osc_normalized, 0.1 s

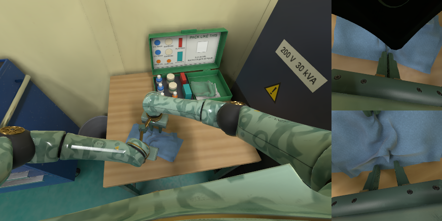R 442 -34 21, -3 1 -100, 45 89 -1, 32. L 347 16 25, 34 -17 -93, -45 -89 0, 2. Base. Head -11 56. Camera 105 -14 688, 55 -11 -83, -20 -98 0

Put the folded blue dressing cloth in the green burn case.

[0.005, -0.003, -0.001, 0.000, 0.000, 0.000, 0.27, 0.000, 0.000, 0.000, 0.000, 0.000, 0.000, 0.92, 0.000, 0.000, 0.000, 0.000, 0.000]
